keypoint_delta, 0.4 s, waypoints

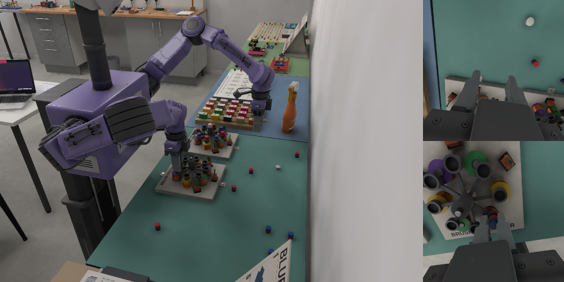R -125 648 873, 0 100 0, -27 0 -96, 15. L 178 586 1054, 0 100 0, -27 0 -96, 44. Base. Camera 732, 0 53 85, 100 1 0

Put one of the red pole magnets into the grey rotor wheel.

R499512501495499485503499514 L500500500500500500500500500 B500500500
